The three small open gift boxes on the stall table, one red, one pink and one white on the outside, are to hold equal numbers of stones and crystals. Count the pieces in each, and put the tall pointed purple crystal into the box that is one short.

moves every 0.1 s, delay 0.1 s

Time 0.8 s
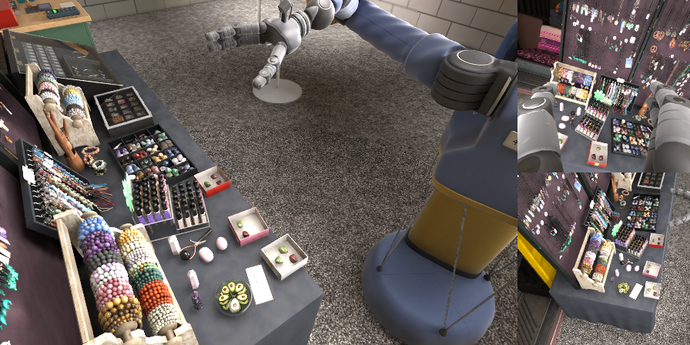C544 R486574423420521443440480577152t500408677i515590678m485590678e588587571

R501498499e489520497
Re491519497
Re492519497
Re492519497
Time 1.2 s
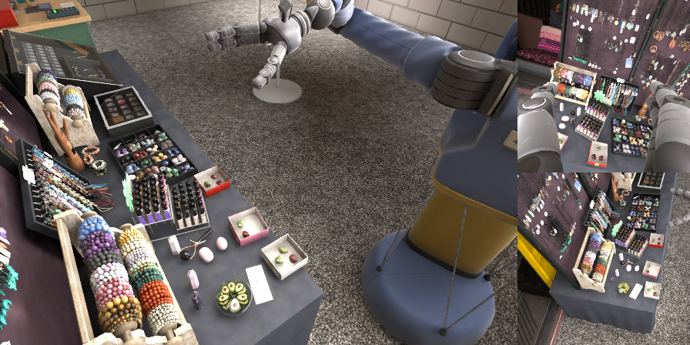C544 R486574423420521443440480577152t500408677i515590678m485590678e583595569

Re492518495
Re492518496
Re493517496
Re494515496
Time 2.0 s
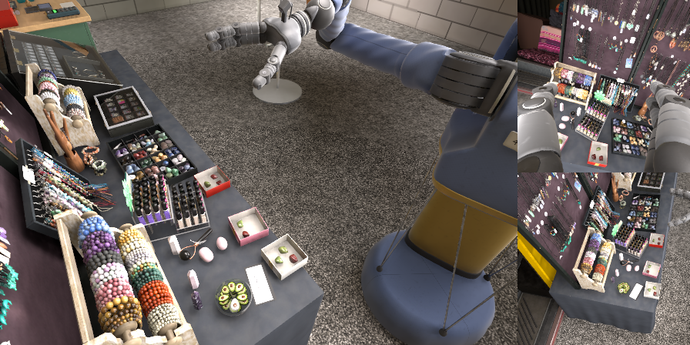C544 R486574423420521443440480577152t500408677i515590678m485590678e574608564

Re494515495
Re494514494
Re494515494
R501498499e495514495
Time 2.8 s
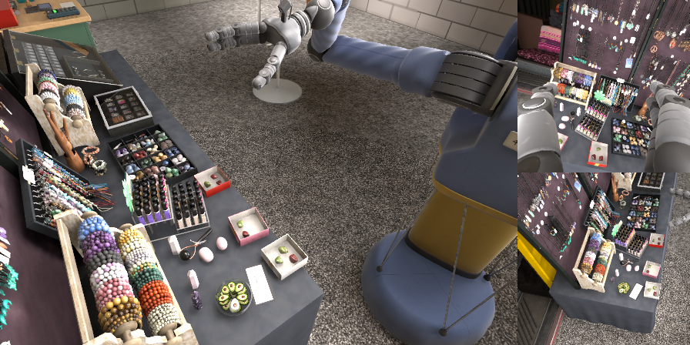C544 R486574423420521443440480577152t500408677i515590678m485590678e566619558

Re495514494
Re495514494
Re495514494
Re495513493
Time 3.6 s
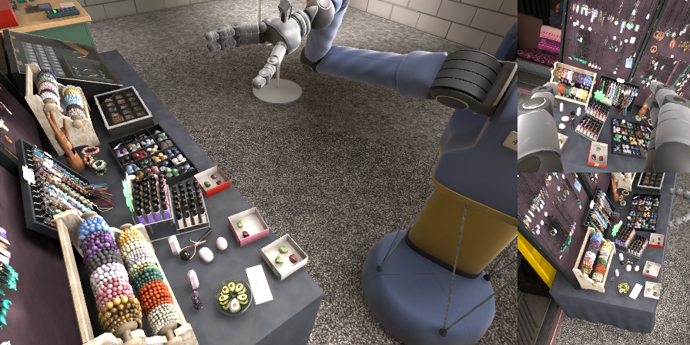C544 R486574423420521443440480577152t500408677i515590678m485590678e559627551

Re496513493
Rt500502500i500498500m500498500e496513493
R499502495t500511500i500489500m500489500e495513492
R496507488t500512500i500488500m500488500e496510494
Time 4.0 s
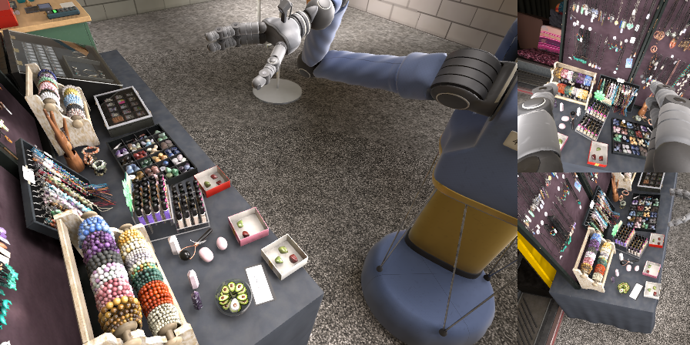C544 R486574423420521443440480577152t500410677i515589678m485589678e555631547

R493512480t500511499i500489499m500489499e498505497
R491516475t500508499i500490499m500490499e499502499
R489521469500501500500t500506500i500489500m500489500e498497500
R488526464t500506500i500488500m500488500e496493497
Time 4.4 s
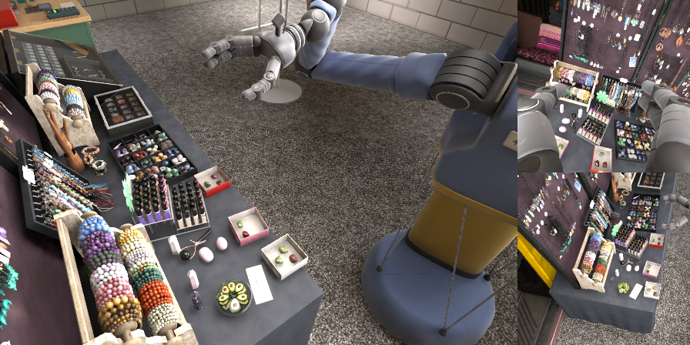C544 R481581414420521444440480577127t500424676i515573678m485573678e552631545

R488528460499504498500t500506500i500488500m500488500e487482494
R488529459499507496500t500507500i500488500m500488500e476468486
R490528461499509495500t500508500i500488500m500488500e468462477
R492526464499509495500t500508500i500488500m500488500e466462471
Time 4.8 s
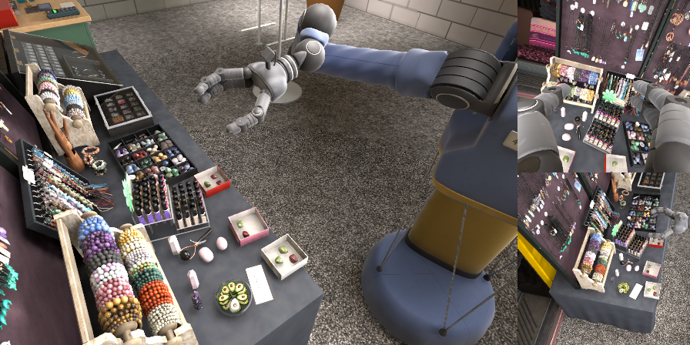C544 R475594397417524449445483582105t500431677i515559678m485559678e545620541

R494523468499509495500t500509500i500488500m500488500e467455469
R496519473499509495500t500509500i500488500m500488500e469449467
R497517475500509495500t500510500i500488500m500488500
R497517476500509495500t500510500i500488500m500488500
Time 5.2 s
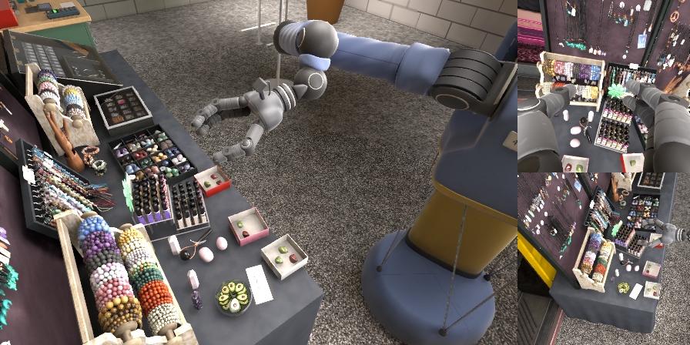C544 R472604385413529460455488589080t500442677i515545678m485545678e530600527

R498515478500508495500t500510500i500488500m500488500e477451458
R499512482500506496500t500512500i500489500m500489500e484456463
R500508485500506496500t500512500i500495500m500495500e489454467
R501510486500506496500t500512500i500496500m500496500e493448466
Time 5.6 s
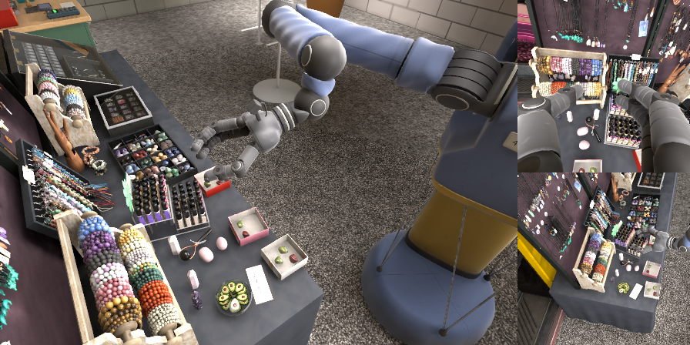C544 R470611376411534468463491593054t500455677i515531678m485531678e519578509

R500509486500506497500t500512500e497444466
R500509487500506497500t500504499i500496499m500496499e499449462
R500511485500507496500t500503500i500499500m500499500e499451456
R500513484500507495500t500504499i500497499m500497499e501453450
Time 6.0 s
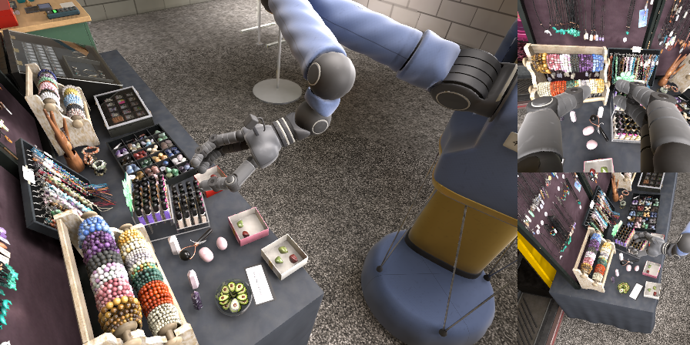C544 R469616370411537475471494595040t500466676i515528678m485528678e517554493

R501513483500507496500t500512497i500493498m500493498e502458448
R501513482500507496500t500501500i500499500m500499500e502467448
R501515480500508495500t500500501i500503501m500503501e502472444
R501518477499509494500e503476439
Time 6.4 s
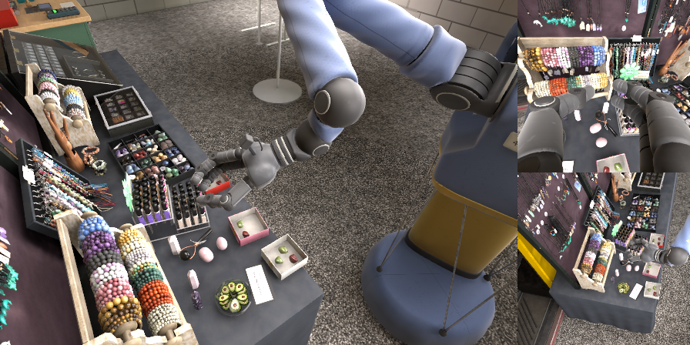C544 R468622363411542484481496598030t500472675i515525677m485525677e518535469

R502520475499510494500i500503501m500503501e503482438
R503523471499511493500e505488432
R504526467499512493500e505494428
R505530464499513492500e505503427
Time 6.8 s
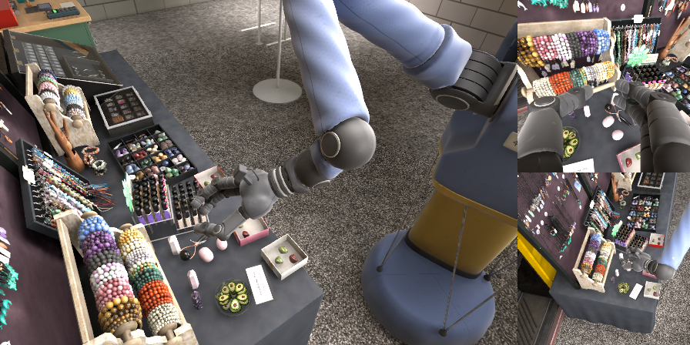C544 R468633352414550497496499600036t500470677i515529678m485529678e520525441

R507533462499514492500e505511429
R508534463499513493500e505516434
R510533464499511493500e504520442
R511530468499509494500e507516449
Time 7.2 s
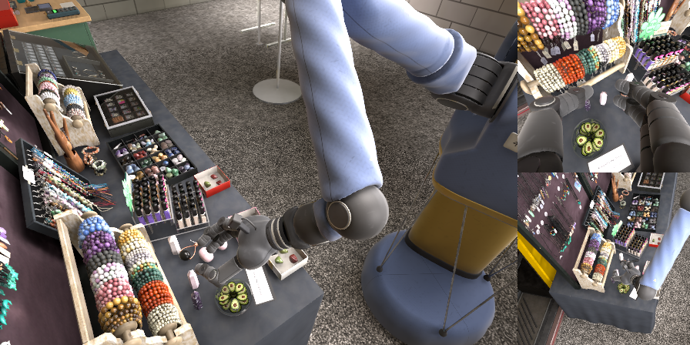C544 R471648336420559513515500599036t500470677i515529678m485529678e522527409

R510525473499507496500e508514457
R509519479499505497500e506514468
R507515485499503498500
R505508491
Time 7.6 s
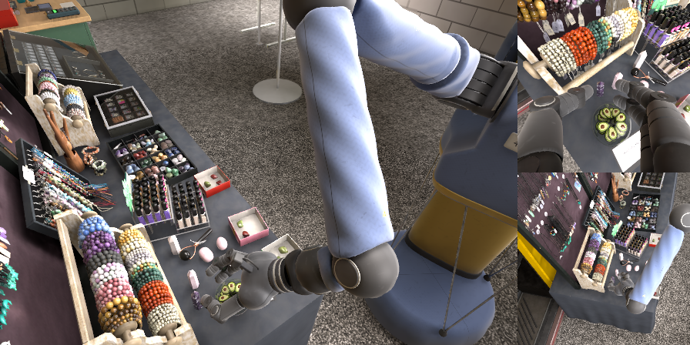C544 R474659325426564520525500597036t500470677i515529678m485529678e526533390

hold
R502498499
hold
hold
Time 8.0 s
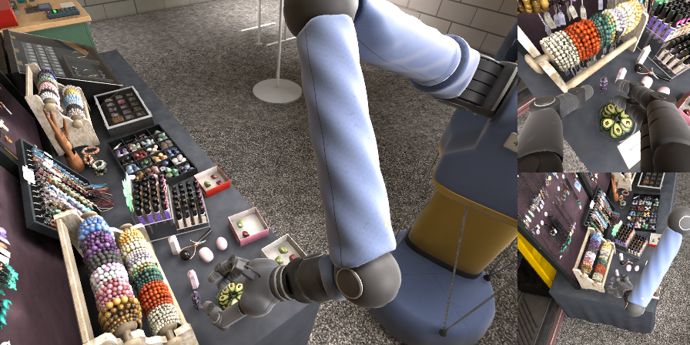C544 R475660324426564520526500597036t500470677i515529678m485529678e526535387

hold
hold
R502497501
R502496501
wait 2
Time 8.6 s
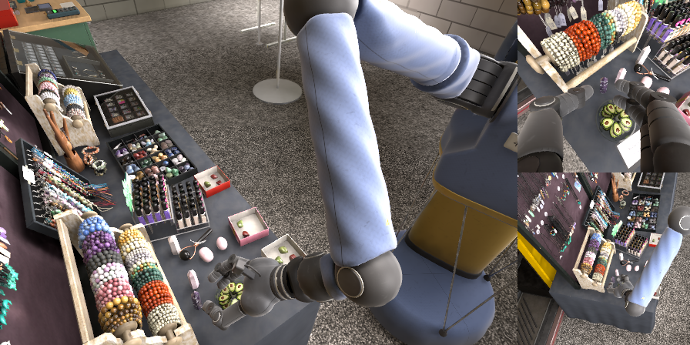C544 R475660324426564520526500597036t500470677i515529678m485529678e526534388

hold
R496505502500499499500t500502500i500498500m500498500
R490512504500498499500t500506499i500495499m500495499
R485518505500497499500t500502499i500498499m500498499
R484519505500496499500t500499500i500499500m500499500
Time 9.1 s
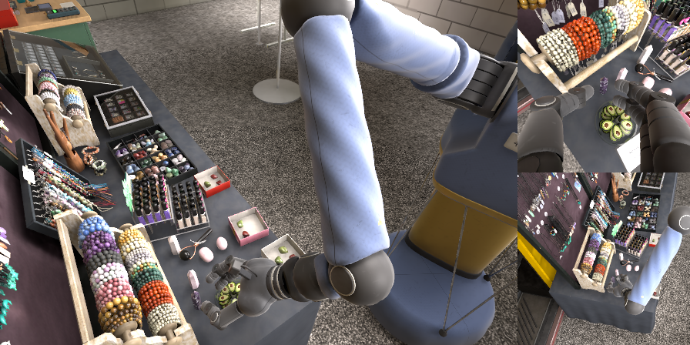C544 R473663325426565519524500597032t500472676i515527678m485527678e525536389

R484517504t500498501
R486514504499499500500i500501501m500501501
R489509503
R492506502
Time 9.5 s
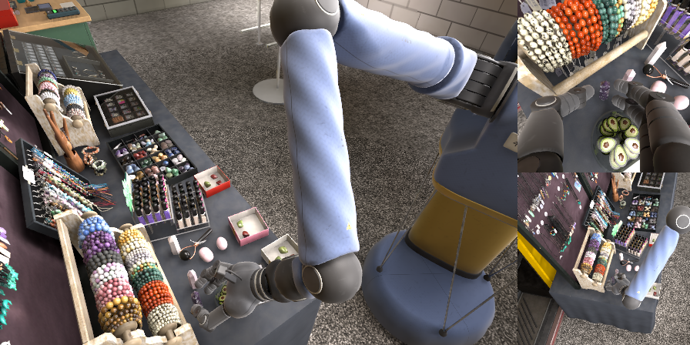C544 R466671326426566516521499598032t500472677i515526678m485526678e521542392

R497503501
hold
hold
hold
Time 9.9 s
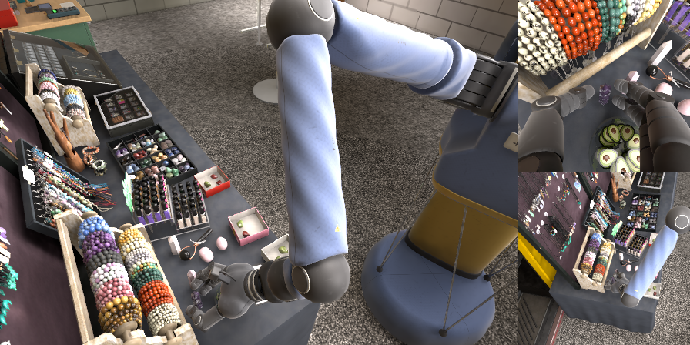C544 R463673327426566516521500598032t500472677i515527678m485527678e520543393

hold
R501498500
hold
R501498499
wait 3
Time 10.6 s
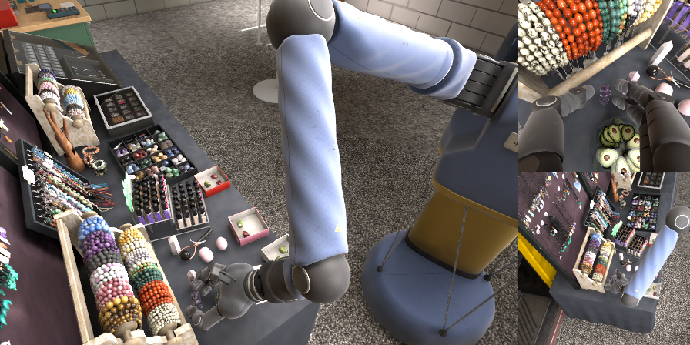C544 R463673326426566516521500598032t500472677i515527678m485527678e520543393

Rt500506500i500494500m500494500
hold
Rt500506500i500494500m500494500
Rt500506500i500494500m500494500
Rt500506500i500494500m500494500
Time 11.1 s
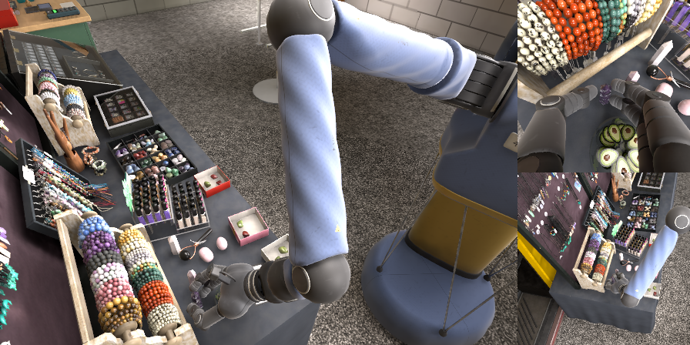C544 R463673326426566516521500598020t500478677i515521678m485521678e520543393

Rt500506500i500494500m500494500
Rt500501500i500494500m500499500
Rt500503499i500498499m500497499
Rt500507497i500496498m500494498
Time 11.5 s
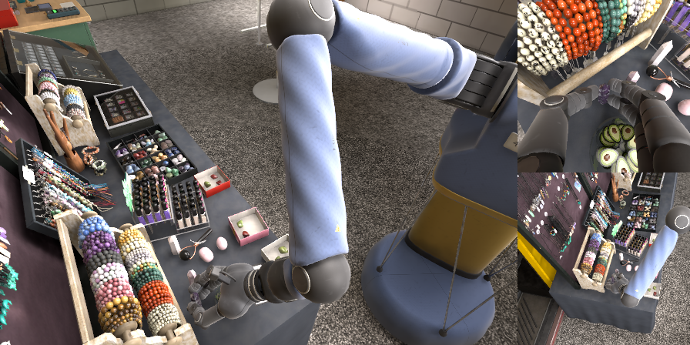C544 R463673326426566516521500598014t500481678i515516679m485518679e520543393

Rt500511496i500494497m500492497
hold
Ri500494498m500491497
hold
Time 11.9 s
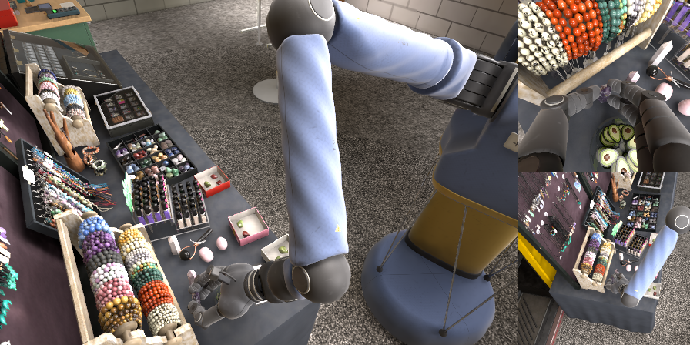C544 R463673326426566516521500598010t500484677i515515678m485518679e520543393

hold
R502491501
R503483501e503490503
R505474502e504486506
R507468504e503484512
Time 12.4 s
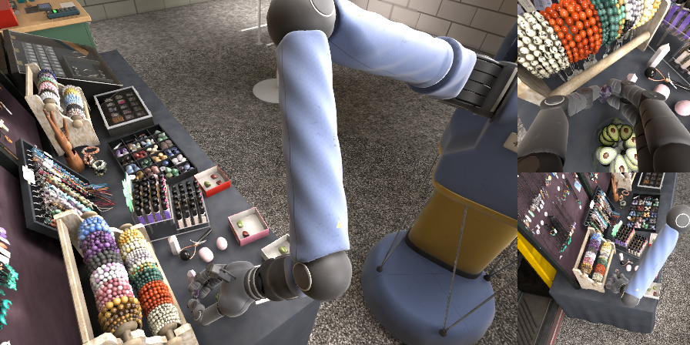C544 R464670327426566516521500598010t500484677i515515678m485518679e520541394

R511465513500497499500e500480527
R516466524500492499500
R521475536500488499500
R523487542501486498500t500509496i500494498m500490496
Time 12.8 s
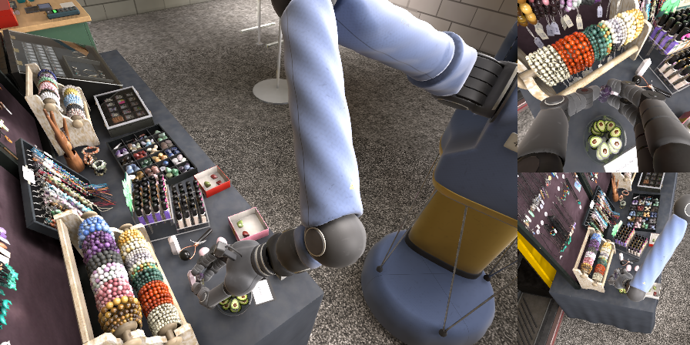C544 R468657332426566511515500599010t500484677i515515678m485518679e521531406

R523495542501485498500m500489496
R521498540501485498500e486511576
R519498536500485498500e486521580
R517498533500486498500e488527580
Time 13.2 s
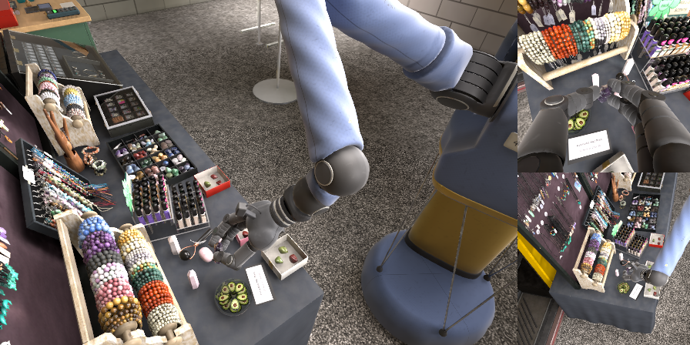C544 R477654349427568496493499600010t500484676i515515678m485517679e517530436

R517498531500488498500e492531576
R516498529500489498500e496535574
R515498528501489498500e499539573
R515498527501490499500e500545571
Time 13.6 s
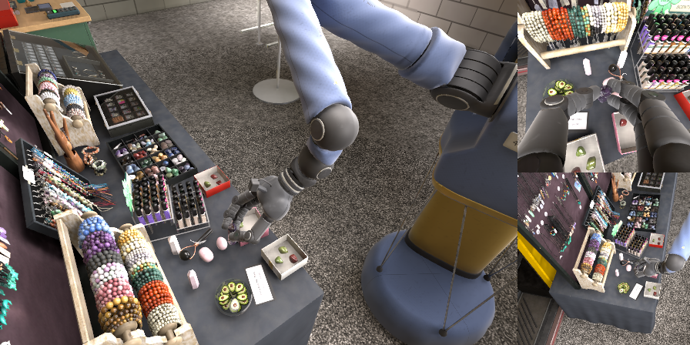C544 R484653362431570482475500597010t500484676i515514678m485517679e514541467

R515500527500491499500e504548566
R515501527500492499500
R515503525500493499500
R514508524500495499500e508564550
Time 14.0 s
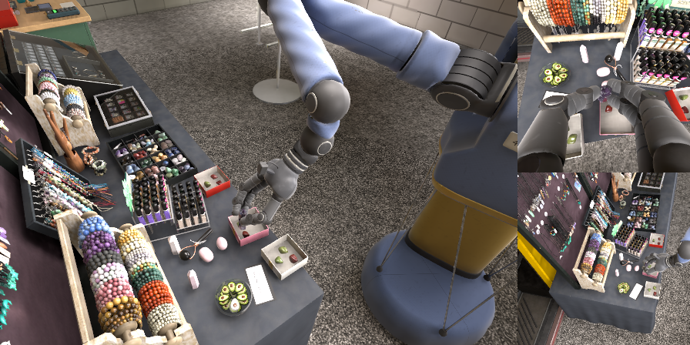C544 R490654374435572473461500592010t500484676i515514678m485517679e516559495

R513512521500497500500e508563542
R509514517e507548528
R506511509e505531517
R504505503501500500500
